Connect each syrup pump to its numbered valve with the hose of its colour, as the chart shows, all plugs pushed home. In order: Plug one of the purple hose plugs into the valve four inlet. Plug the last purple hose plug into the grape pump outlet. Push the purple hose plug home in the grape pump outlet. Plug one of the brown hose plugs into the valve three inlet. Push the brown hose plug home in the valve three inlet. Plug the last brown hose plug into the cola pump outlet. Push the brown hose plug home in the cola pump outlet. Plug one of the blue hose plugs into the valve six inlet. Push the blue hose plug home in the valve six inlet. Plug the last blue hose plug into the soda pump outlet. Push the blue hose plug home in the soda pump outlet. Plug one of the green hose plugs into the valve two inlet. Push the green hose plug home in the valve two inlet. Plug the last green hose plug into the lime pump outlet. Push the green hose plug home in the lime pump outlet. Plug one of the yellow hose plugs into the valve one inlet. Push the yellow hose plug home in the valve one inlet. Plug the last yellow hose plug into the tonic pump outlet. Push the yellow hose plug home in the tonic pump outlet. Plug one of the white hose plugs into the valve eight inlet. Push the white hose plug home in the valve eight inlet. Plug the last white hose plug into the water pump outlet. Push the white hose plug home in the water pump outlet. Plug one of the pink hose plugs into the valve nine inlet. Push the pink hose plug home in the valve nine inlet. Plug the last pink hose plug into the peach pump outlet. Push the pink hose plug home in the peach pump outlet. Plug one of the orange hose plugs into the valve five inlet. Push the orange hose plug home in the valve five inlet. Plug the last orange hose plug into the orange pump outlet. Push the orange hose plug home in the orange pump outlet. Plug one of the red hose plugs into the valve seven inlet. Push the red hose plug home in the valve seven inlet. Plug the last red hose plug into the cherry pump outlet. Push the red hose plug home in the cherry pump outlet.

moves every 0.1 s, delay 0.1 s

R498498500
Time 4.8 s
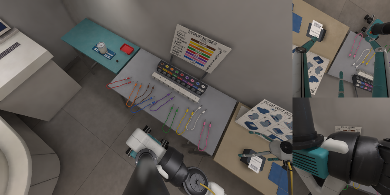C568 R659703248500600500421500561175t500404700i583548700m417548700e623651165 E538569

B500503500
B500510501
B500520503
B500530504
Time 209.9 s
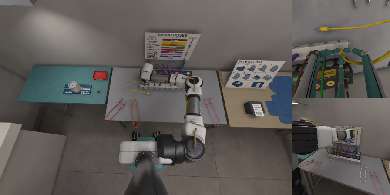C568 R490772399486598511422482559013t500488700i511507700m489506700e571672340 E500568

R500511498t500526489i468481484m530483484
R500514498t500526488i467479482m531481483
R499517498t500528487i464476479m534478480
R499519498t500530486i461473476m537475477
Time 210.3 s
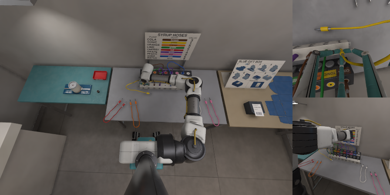C568 R490774400486598511422482559009t500491698i510508699m491508699e570673340 E500568

R500518498t500531486i461475477m537476478
hold
hold
hold
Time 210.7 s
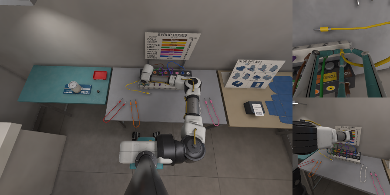C568 R490776400486598511422482559009t500491698i509508699m492507698e570675340 E500568

hold
hold
hold
hold
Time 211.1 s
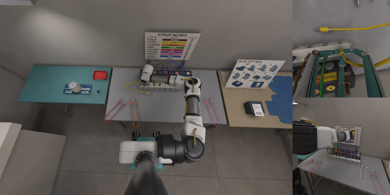C568 R490777400486598511422482559009t500491698i509508699m492507698e570675340 E500568

hold
R499504498t500521492i474483487m525484487
R499501498t500505498i493496498m506496498
R499499498t500499500i501500500m499500500
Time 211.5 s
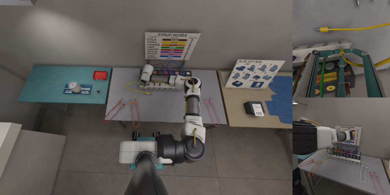C568 R490776400486598511421482559010t500491698i510508699m491508699e570675340 E500568

R499498498t500499500i501500500m499500500
R499496498t500498500i501500500m499500500
R499492498t500498500i501501500m499501500
R500484497t500492500i506503500m494503500
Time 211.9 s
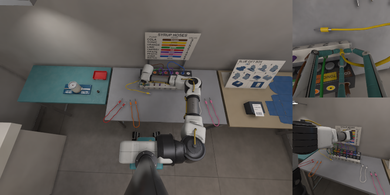C568 R490776399486598511421482559015t500488698i511509699m489509699e570675339 E500568

R501475497t500486501i511505500m488506500
R504464495t500483501i514506500m486506500e512479501
R506454494500499499500t500489501m490504500e514472501
R508442490500497492500e506461504
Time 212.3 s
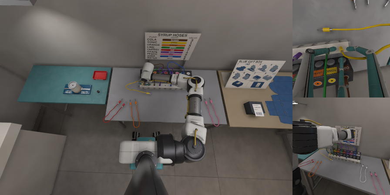C568 R491766397486598511421482559048t500470699i526516699m474516699e574669339 E500568

R510438486501495483500t500498500e491455508
R509452477501492471500t500499500i501500500
R507477469500490463500
R501509468498488457500
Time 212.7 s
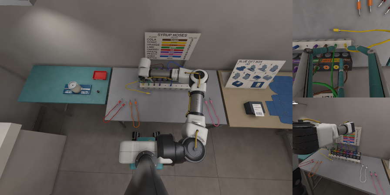C568 R495750393505599512416498554051t500468699i527516699m473516699e571657341 E500568

R496533471497488455500
R492549474495489456500
R491554475495491460500e399546489
R492552476496493469500e417548483
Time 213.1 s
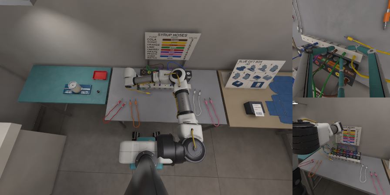C568 R498760383550586512419542542051t500468699i528516699m473516699e545659344 E500568

R494546477497495478500
R497537481498497487500
R499528486499498494500
R499517491
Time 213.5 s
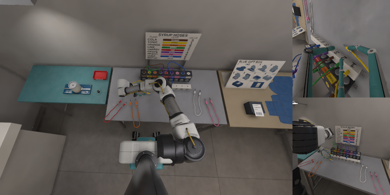C568 R499775376570570511431563536051t500468699i528516699m473516699e522676338 E500568

R500508495
hold
hold
hold
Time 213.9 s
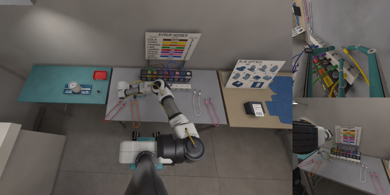C568 R499778375570570512431563535051t500468699i528516699m473516699e521677337 E500568

R503510502501499503500t500504500i496497500m504497500
R506519505502497506500
R507525507502497506500t500504500i496498500m504498500
R504523507t500504500i496498500m504498500
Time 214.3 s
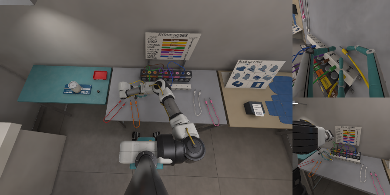C568 R500783377567573514427559534042t500472699i524513699m477513699e524679338 E500568

R500517506501499502500t500504500i496498500m504498500e502518494
R498512503t500504500i496498500m504498500e501517494
R498507502t500504500i496499500m504498500e500513495
R499505501t500504500i497500501m504498500
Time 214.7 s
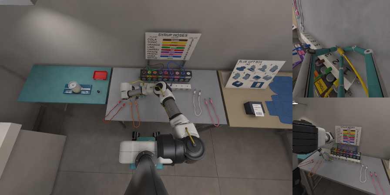C568 R500788379565574515426558534028t500478699i516506698m482511699e524684337 E500568

R500503501t500504500i498502502m504498500
R500503501t500504500i498502502m504498500
Rt500504500i498502502m503498500
Rt500504500i498502501m503497500
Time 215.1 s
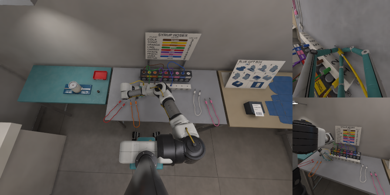C568 R500789380565574515426558534018t500482699i511503698m486509699e524685336 E500568

Rt500499500i498502501m504497500
Rt500503499i497502500m505497498
Rt500509497i491498497m511494495
Rt500515495i485495494m517491492
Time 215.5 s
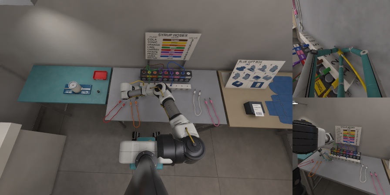C568 R500789380565574516426558534015t500483699i509502698m487507699e524685336 E500568

Ri485494494
Ri485494494m517490493
hold
R499499498t500511497
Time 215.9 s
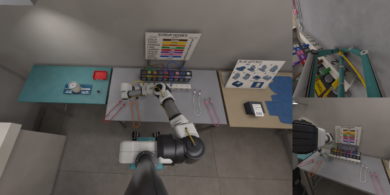C568 R500789380565574516426558534012t500486698i508502698m488508699e524686336 E500568

R500497497i484494494
R500493497
R501486499t500508498i488496496m512491495
R501478501500500501500t500506498i490497496m511492495
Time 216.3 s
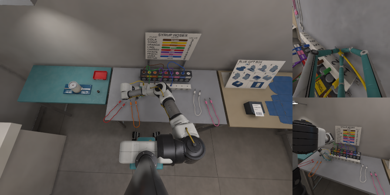C568 R500788379565574516426558534011t500487698i508502698m488508699e524685336 E500568

R502468505500500503500i489497496
R502458506500499505500
R504447505499499508500m512493496e536459516
R505438503499498511500e545451516
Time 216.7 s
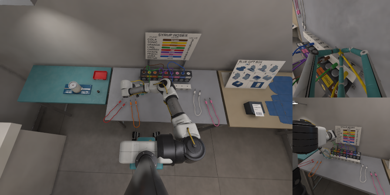C568 R501776381561578516423554533012t500486698i508502698m488508699e533675341 E500568

R506430501499498515500t500507498i488496495m513493495e554447514
R506426499499498517500t500508498i486495495m515491494e562448508
R507424499499498519500t500510497i484494494m517490493e566452502
R508423498499497521500i484494493
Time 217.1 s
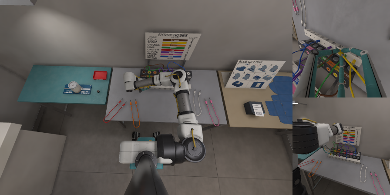C568 R502756381547586517414541531011t500487698i508502698m488508699e547662344 E500568

R508423498499497522500
R508424499498497524500i483495493e567465485
R508425503498497524500e566468480
R509430512498497525500t500509497
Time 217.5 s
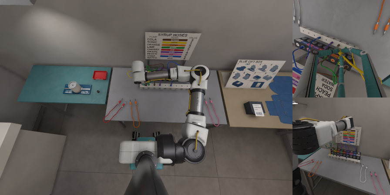C568 R503731381523596517405517527011t500487698i508502698m488508699e570648342 E500568

R510441529499496525500
R510454546499496525500
R511468560499497524500t500506498i487497495m514491494
R510477567499497524500t500504499i489498496m512492495
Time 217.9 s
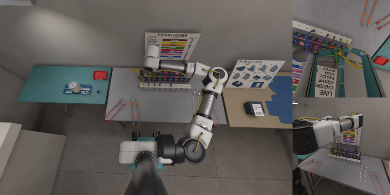C568 R503713392494599516403490523011t500487698i508502698m488508699e587642336 E500568

R510482570499497523500t500506498i487497495m514492494e504515499
R510490568500497522500t500508498i485496494m516491494e494516504
R510508561500497521500t500509497i483495493m517490493e491523506
R508531548500497519500e490535505
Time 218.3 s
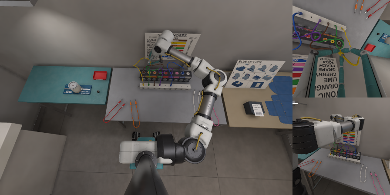C568 R505708417465593512409463520011t500487698i508502698m488508699e587648336 E500568

R506549530500498517500e497540501
R503563514501499514500t500504499i488498496m512492495e502543498
R501567503
R500564499501500505500
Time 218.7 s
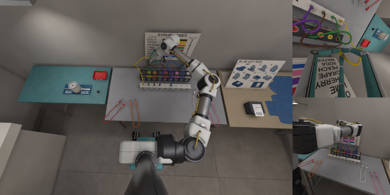C568 R506727425450586511416448518012t500487698i508502698m488508699e586662335 E500568

R499557498
R499549498
R499537499t500508498i489497497m512492496
R498526498
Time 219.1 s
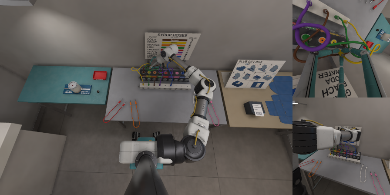C568 R506743425448585511417447518012t500487698i508502698m488508699e586670334 E500568

R498515498
Rt500508498i488496496m514491495
Rt500509497i486494494m516490494
Rt500510497
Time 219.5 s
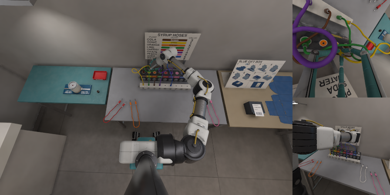C568 R506748425448585511417447518011t500488698i508502699m488508699e584673334 E500568

Rt500508497i488496495m513491495
hold
hold
hold
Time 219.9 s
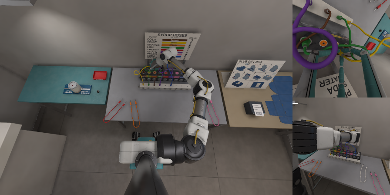C568 R506748425448585511417447518011t500488698i508502699m488508699e584673334 E500568

hold
hold
hold
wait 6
R498499498500506500500
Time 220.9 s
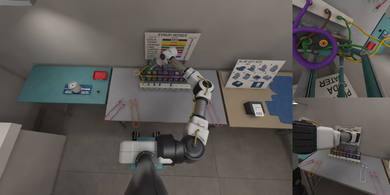C568 R506748425448585511417447518011t500488698i508502699m488508699e584673334 E500568

R498499496500512500500e512496496
R498499495501516500500e517497493
R497499494501516500500
R498499496500512500500
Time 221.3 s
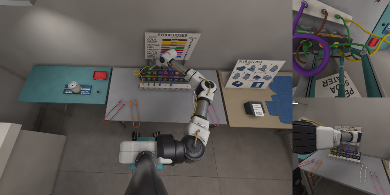C568 R506748425451585518420447528011t500488698i509502699m488509699e588672333 E500568

R497499497
Rt500509497i486495494m515489494
Rt500510497i484494494m516488494
Rt500512496i482493493m518487492
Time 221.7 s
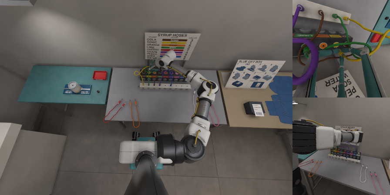C568 R506749424452585522422447535011t500488698i509502698m489509699e590672332 E500568

hold
hold
hold
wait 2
R497502500498500501500
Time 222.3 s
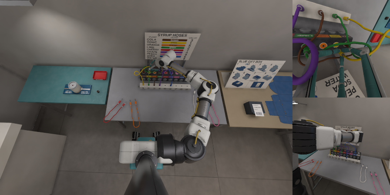C568 R506748424452585522422447535010t500488698i509501699m489509699e590672332 E500568

R495505502495500503500
R494507503492500503500
R493508503491500503500
R494507501
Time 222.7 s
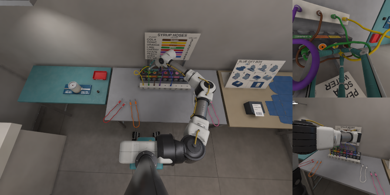C568 R504751425449585516424448538010t500488698i508501699m489509699e585674334 E500568

R496507499t500509497i485495494m515489494
R498507498499501501500t500511496i483494493m517488493
R498506498t500512496
R498505498m518487492
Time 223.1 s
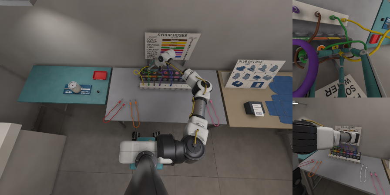C568 R504753425448585513425448540010t500489698i508502699m489509699e583675335 E500568

R498503499500500500500
hold
hold
hold
hold
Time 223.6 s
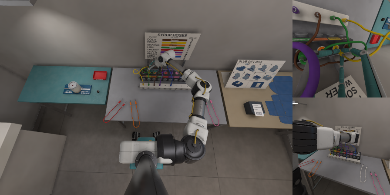C568 R504754425449585513425448540010t500489698i509502699m489509699e582675335 E500568

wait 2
R500500499t500514495i480491491m521485491
Rt500516494i477490489m523484489
R501503499
R500506499m523484489
R500509499
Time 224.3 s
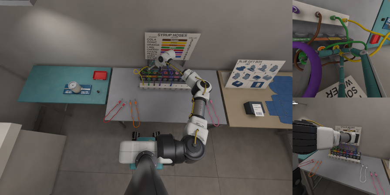C568 R504754425449585513425448540010t500489698i508501698m489509699e582676335 E500568

R500510499
hold
hold
hold
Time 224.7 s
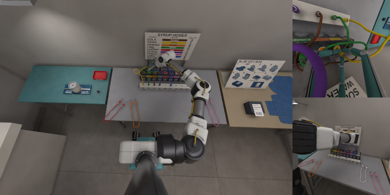C568 R505756426448585513425448540009t500490697i509502698m490510699e582677335 E500568

R499504499
hold
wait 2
R499501498t500512496i479491491m520484490
R498499498500500499500t500504499i490498496m510490495
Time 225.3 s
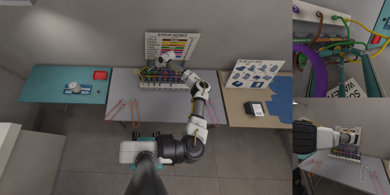C568 R504757426449585513425448540009t500490697i509502698m490510699e582677335 E500568

R496498498499499493500t500495501i503505500m498496499
R494498499498499486500t500492502i508508501m494499500e479484512
R493497500498499481500t500492502i508508501m494499500
R492496500498499478500t500493502i507506502m494500501
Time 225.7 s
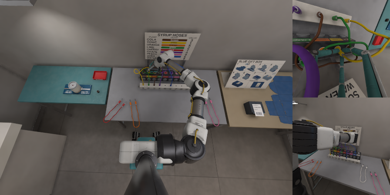C568 R504757425454588511421453540016t500486698i512506698m487509699e579675336 E500568

R493496500498499477500i505503501
R493496500497499478500t500497501
R495497500498500484500t500499500
Rt500502499i500499499m501499499
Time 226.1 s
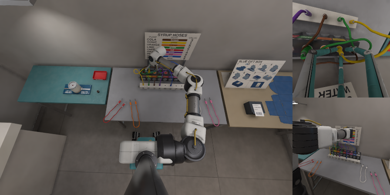C568 R504756425477597508412475540029t500479700i518512700m482509700e567668341 E500568

R499499499t500510497i490494497m510495497
Rt500516495i482489494m518491494
Rt500518493i478486491m522488491
Rt500510497i489492496m513493495
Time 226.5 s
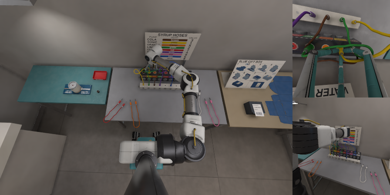C568 R504756426484598507410483540012t500487698i510507697m489505697e563667342 E500568

Rt500501501i500499500m502500500
Rt500498502i502500501m499501501
Rt500509497i489493496m512494496
Rt500522491i475484488m527485487
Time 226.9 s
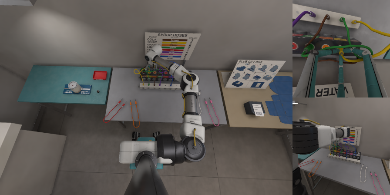C568 R504756426484598507410483540013t500486698i511507698m489506698e562667342 E500568

Rt500530487i465479481m537480480
hold
Ri465479481
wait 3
R498503498
R499507498
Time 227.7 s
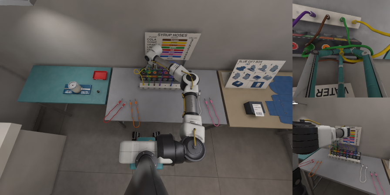C568 R504756426484598507410483540009t500490697i509507697m491504697e562667342 E500568

R499511498
R499515498
R499519498
R499521498
